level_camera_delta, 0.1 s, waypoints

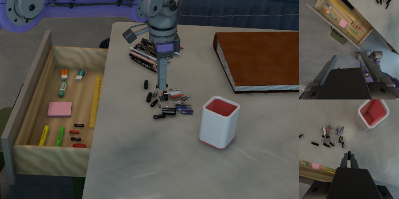R 65 668 1038, 6 100 5, 18 4 -98, 9. L -350 446 1150, 0 100 0, 70 0 -72, 80. Camera 979, 3 57 82, 100 -5 0

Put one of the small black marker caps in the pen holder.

R526501495500501500498 L500499500
